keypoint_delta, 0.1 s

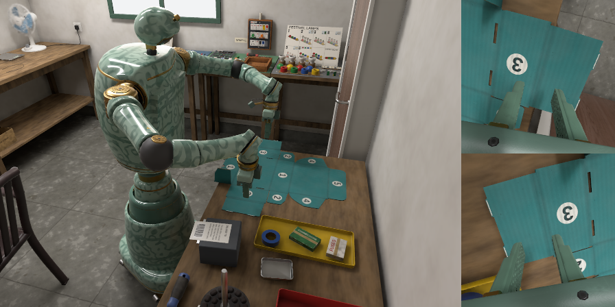R 56 722 907, 3 99 16, 27 -16 95, 36. L 165 722 1312, -5 99 -16, 26 17 95, 36. Base. Camera 794, 0 53 85, 100 0 0

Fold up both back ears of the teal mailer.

R507491529499499490499503491 L492491472502498508502503508 B500500500
